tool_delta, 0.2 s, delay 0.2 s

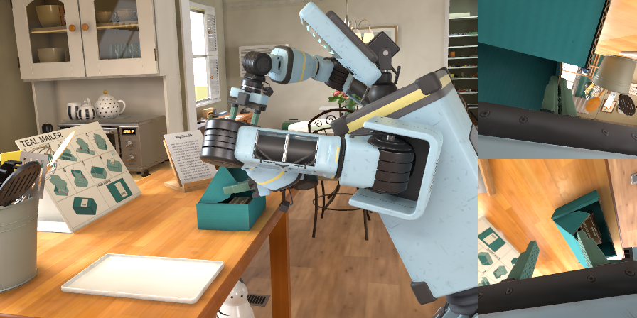R -4 212 1567, -29 96 -2, 83 24 -50, 62. L -44 342 1337, -95 22 23, -23 2 -97, 2. Base. Camera 1365, -1 19 98, 100 5 0

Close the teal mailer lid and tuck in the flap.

R429507494487513469500 L501501500500501500498 B500500500
